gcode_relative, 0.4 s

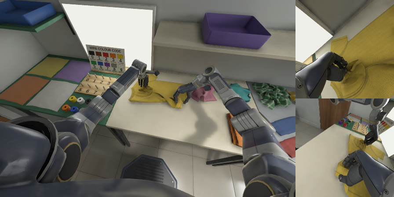R 531 -123 817, -33 1 -94, 3 100 -1, 34, tips 15 22 124, 21 71 125, 4 71 125, -13 72 122, -27 73 110. L 629 142 793, -26 0 -97, -97 0 26, 0, tips 17 -52 119, 25 -61 126, 5 -55 125, -12 -50 122, -27 -52 109. Base. Head 11 55. Camera 106 14 1410, 56 11 -82, 20 -98 0

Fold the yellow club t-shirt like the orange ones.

T1 G91 G1 X-1.7 Y-2.0 Z9.2 A-0.1 B-3.8 C-3.4 S44.6
T1 M100 (thumb) 0.0 -3.6 0.0
T1 M100 (index) 0.1 3.6 0.0
T1 M100 (middle) 0.0 3.4 0.1
T1 M100 (ring) 0.0 3.6 0.1
T1 M100 (little) 0.0 4.2 -0.9
